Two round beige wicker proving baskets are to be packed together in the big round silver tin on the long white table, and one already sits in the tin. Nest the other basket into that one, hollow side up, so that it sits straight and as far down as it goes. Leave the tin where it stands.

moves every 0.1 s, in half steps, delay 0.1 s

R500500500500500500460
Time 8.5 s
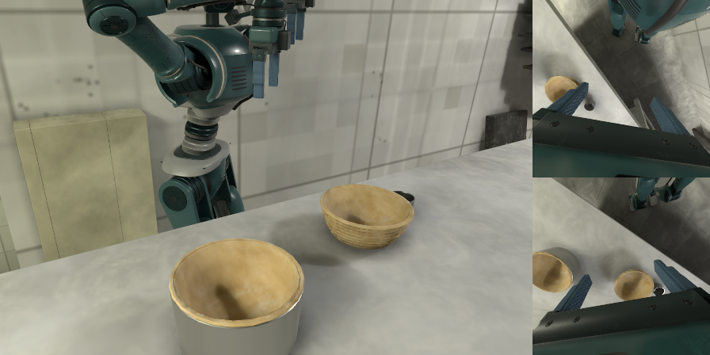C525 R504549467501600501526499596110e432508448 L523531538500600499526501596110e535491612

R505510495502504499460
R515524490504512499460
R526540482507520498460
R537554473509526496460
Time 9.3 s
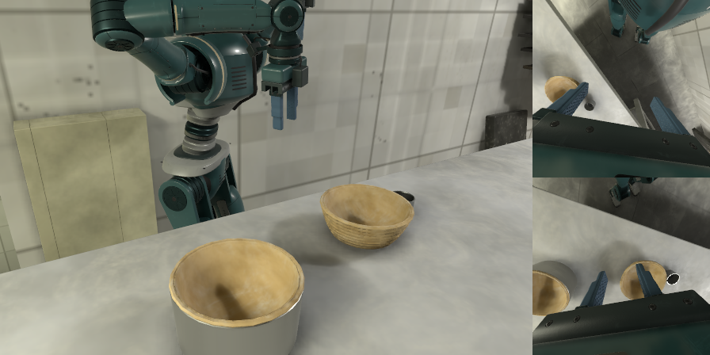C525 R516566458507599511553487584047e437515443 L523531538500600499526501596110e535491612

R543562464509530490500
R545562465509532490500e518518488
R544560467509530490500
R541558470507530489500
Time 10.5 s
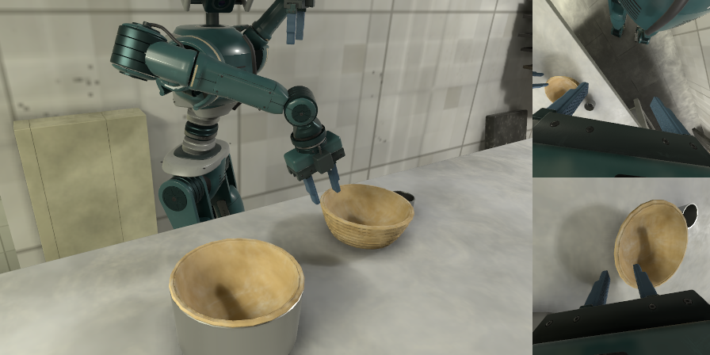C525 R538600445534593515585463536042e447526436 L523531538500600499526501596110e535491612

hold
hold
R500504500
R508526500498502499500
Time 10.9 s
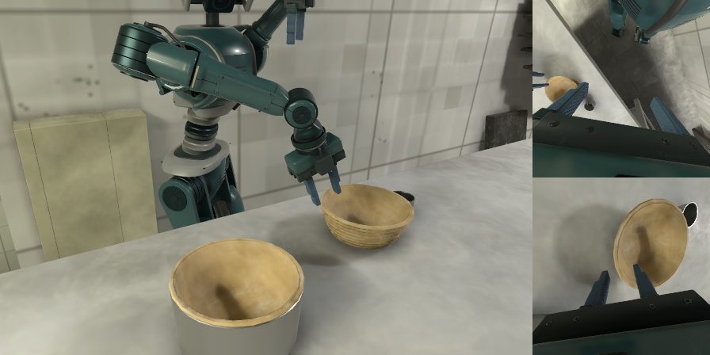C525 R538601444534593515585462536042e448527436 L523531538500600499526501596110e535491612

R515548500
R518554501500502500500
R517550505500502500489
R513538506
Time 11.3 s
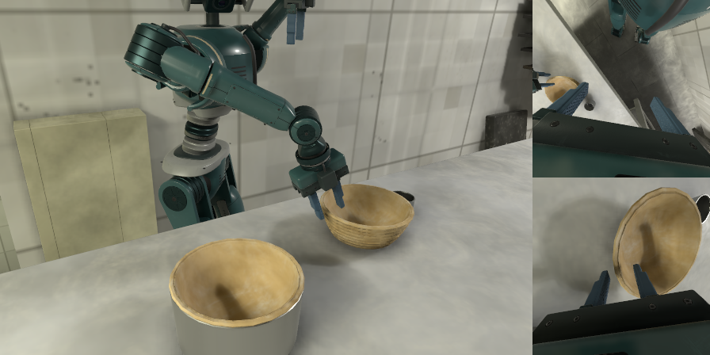C525 R542612445534593514586463535042e456527436 L523531538500600499526501596110e535491612

R510524503
R506510502
hold
hold
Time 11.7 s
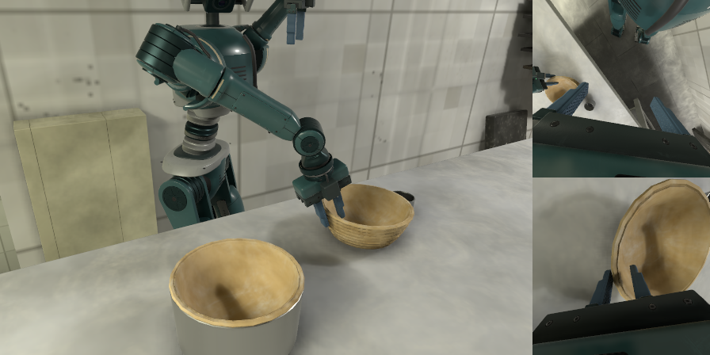C525 R543615445535593514586463535031e459527436 L523531538500600499526501596110e535491612

R498500499500500500469
hold
hold
hold
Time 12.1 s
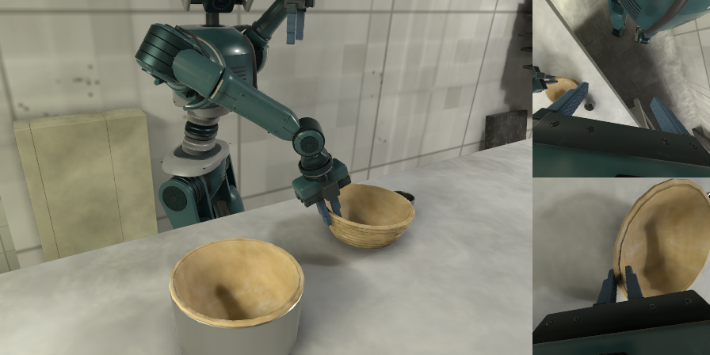C525 R543615445535593514586463535016e459527436 L523531538500600499526501596110e535491612

hold
hold
R502490501505500491500
R504480501507500483500
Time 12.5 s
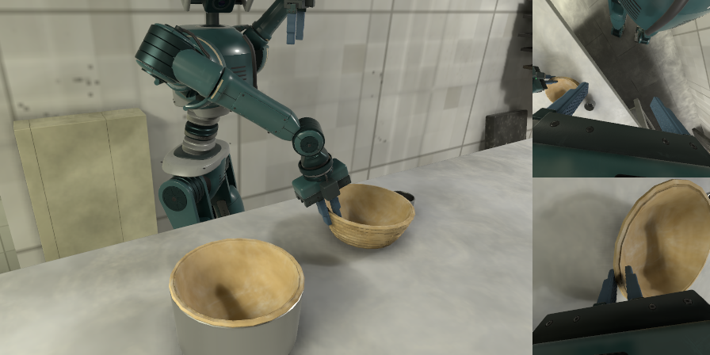C525 R543615446537592515585460534015e456528436 L523531538500600499526501596110e535491612

R502474501508500477500
R502468501511500476500
R499462498507500481500
R496452493503500488500e458538501
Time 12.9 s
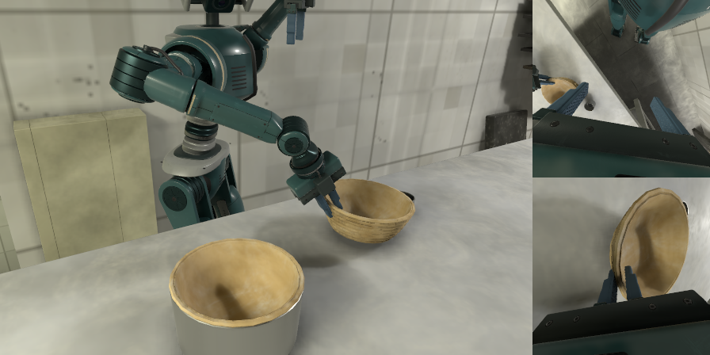C525 R543608445551584520578445531015e443539434 L523531538500600499526501596110e535491612

R492448492e472502505
R484448483503500497500e479472509
R481456478
R489476487
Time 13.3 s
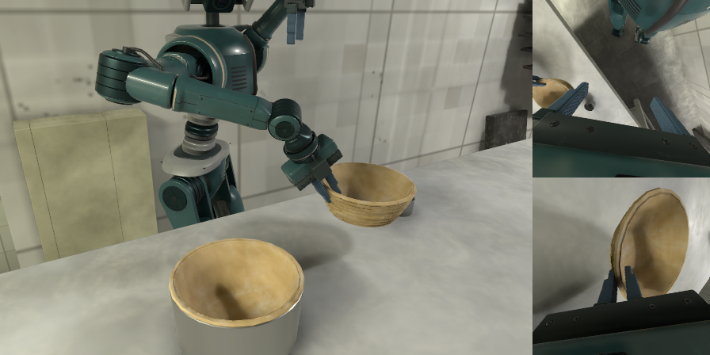C525 R540597442553582522576443531015e438535436 L523531538500600499526501596110e535491612

hold
hold
R502498501
hold
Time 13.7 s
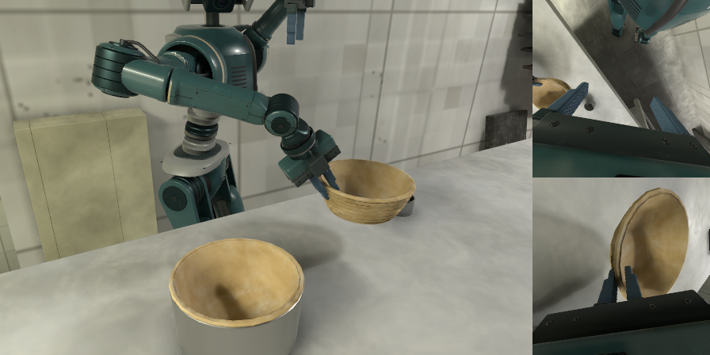C525 R539596441553582521576443531015e437534436 L523531538500600499526501596110e535491612

hold
R502498501
hold
hold
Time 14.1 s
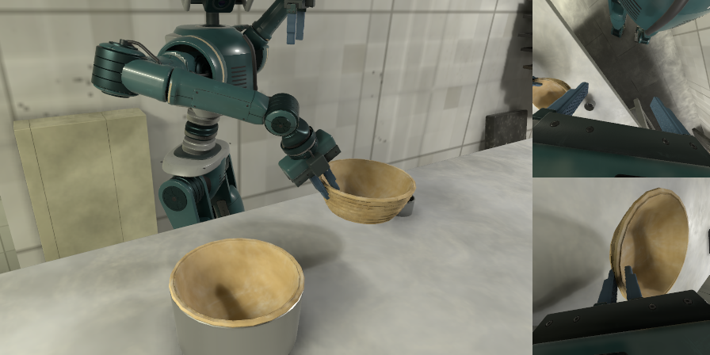C525 R540596441553582521576443531015e437534436 L523531538500600499526501596110e535491612

R489486489501502498500
R473472476501506498500
R458460464501510498500
R446458454500510500500
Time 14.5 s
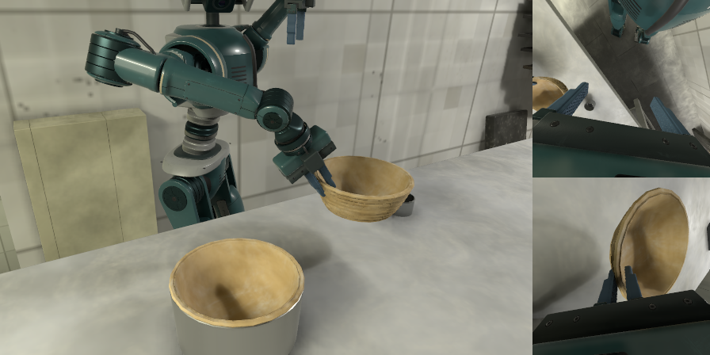C525 R534591436554582519577442527015e433527439 L523531538500600499526501596110e535491612

R437458441500512500500
R429462435501516498500
R423470431501518498500
R422480431500518500500
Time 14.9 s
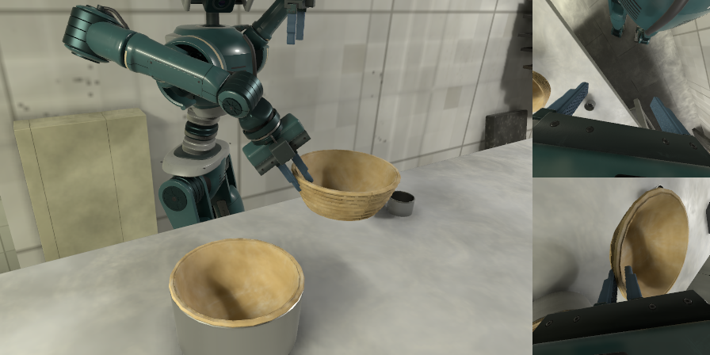C525 R519583422557581513579442518015e422519447 L523531538500600499526501596110e535491612

R422492429500516500500
R423498427500516500500
R423500427500518500500
R423500427500518500500
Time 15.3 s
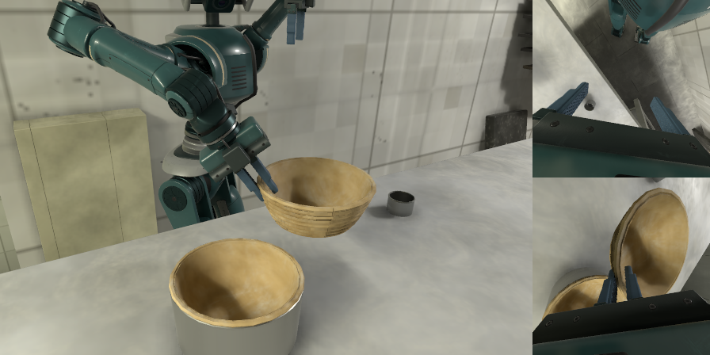C525 R503582408558581506581442509015e416519450 L523531538500600499526501596110e535491612

R423500427500518500500
R425500427500518500500
R429500433498516499500
R437502441499514498500
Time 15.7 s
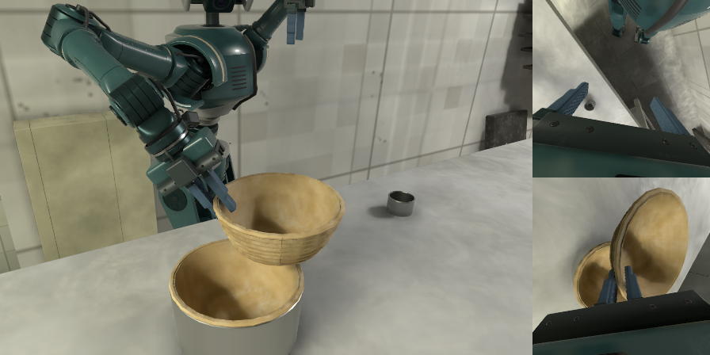C525 R486582392558581499581442498015e412521452 L523531538500600499526501596110e535491612

R449510451501512498500
R461520460500510500500
R478526475
R489524489
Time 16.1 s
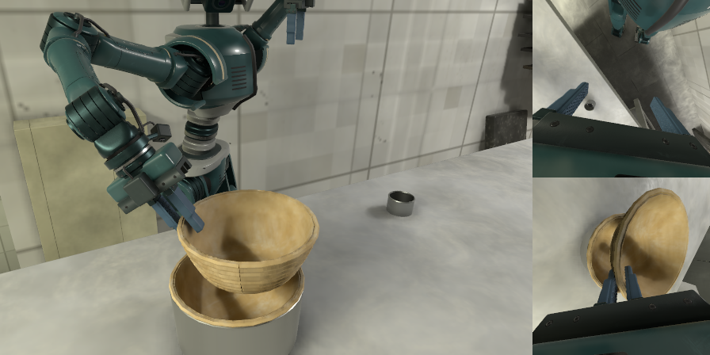C525 R475586381558581494581442492015e411525451 L523531538500600499526501596110e535491612

R495514496
R500504500501502498500
hold
hold
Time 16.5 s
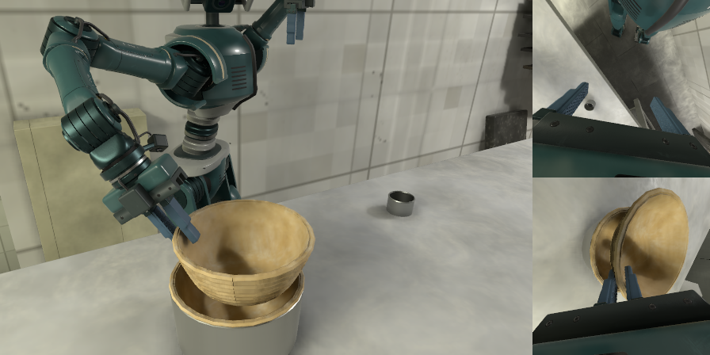C525 R475588381558581493581442491015e411526450 L523531538500600499526501596110e535491612

R491512502498500499500
R484528500
R488534499
R496534501500500500500
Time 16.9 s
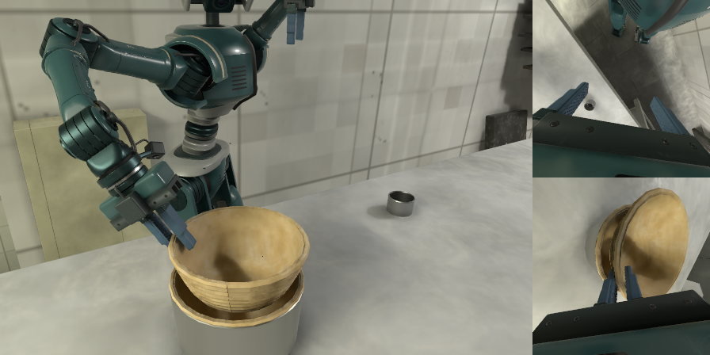C525 R472592381557582492581442491015e410527451 L523531538500600499526501596110e535491612

R499524502
R499514502
R500506500
hold
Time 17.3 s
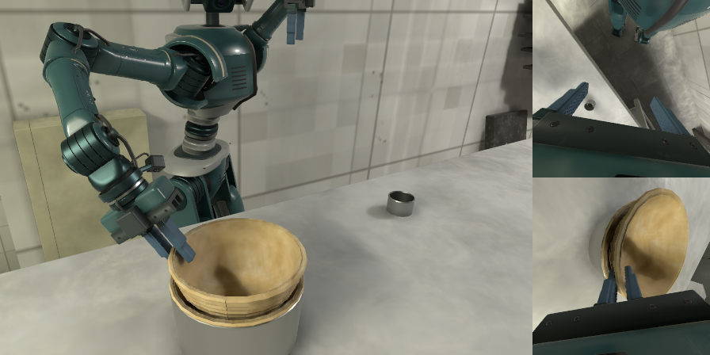C525 R472597381557582492581443491015e411529450 L523531538500600499526501596110e535491612

hold
hold
R499500502500500500510
hold
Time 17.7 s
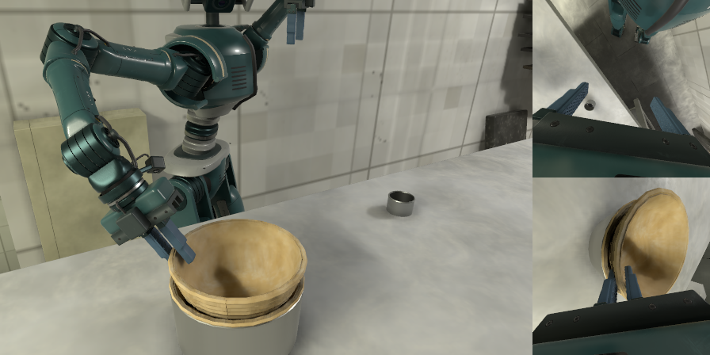C525 R472598381557582493582443491016e411529449 L523531538500600499526501596110e535491612

R500498500
hold
R498498499
R491490502
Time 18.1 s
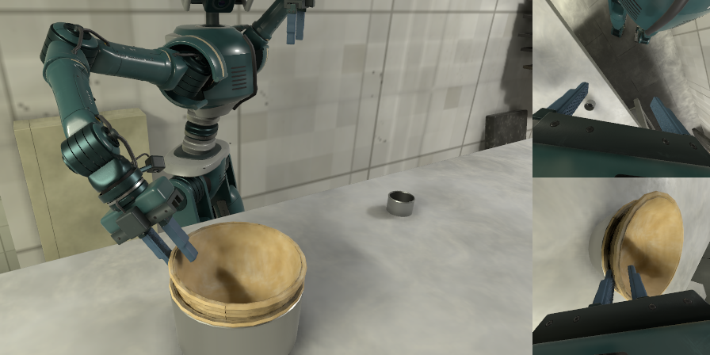C525 R472597381557582493581443491025e411529450 L523531538500600499526501596110e535491612

R483478502
R474462503
R465448505500500500540
R457440505500500500540e485472525
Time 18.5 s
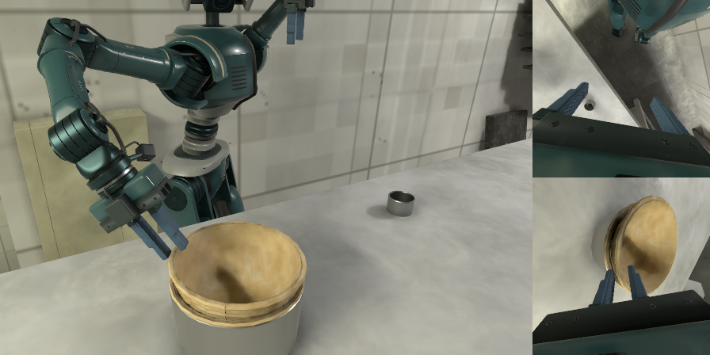C525 R466589382557582492581443491025e408525453 L523531538500600499526501596110e535491612

R455438504500500500540
R461444506500500500540
R470454504500500500540e481502516
R483474502500500500540
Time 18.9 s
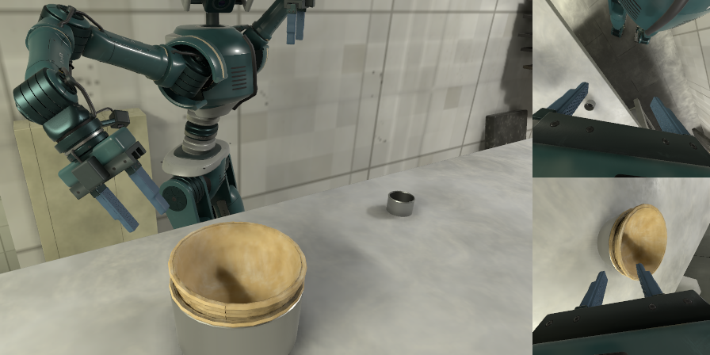C525 R458577383557582492581443491061e404522458 L523531538500600499526501596110e535491612

R494494498500500500540
R498502499500500500540
R500502500
hold
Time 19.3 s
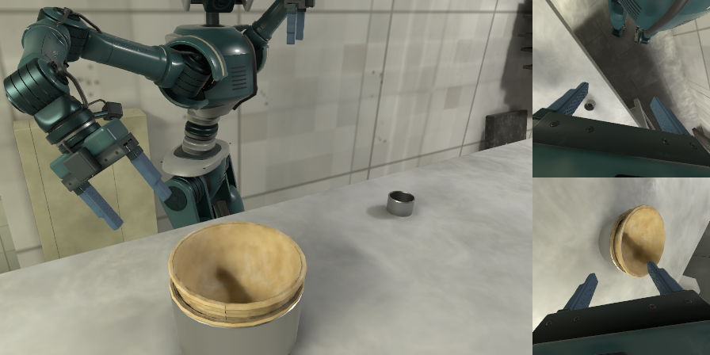C525 R457576383557582492581442491092e403522458 L523531538500600499526501596110e535491612

hold
hold
R501500498
hold
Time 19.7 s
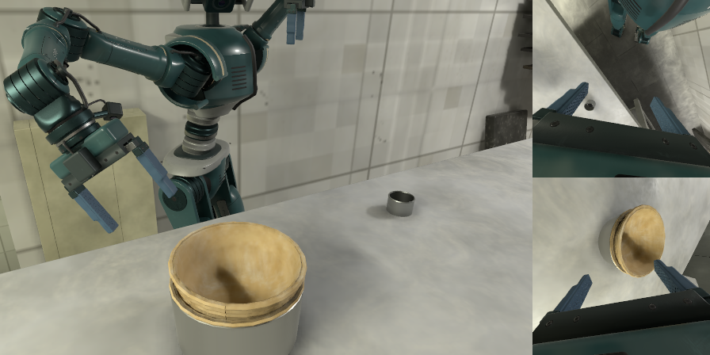C525 R457576383557582492581442491110e403522458 L523531538500600499526501596110e535491612

hold
hold
hold
hold
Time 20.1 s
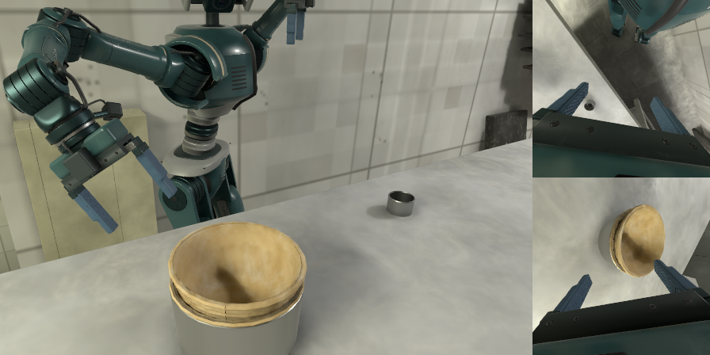C525 R457576383557582492581442491110e403522458 L523531538500600499526501596110e535491612

hold
hold
hold
hold
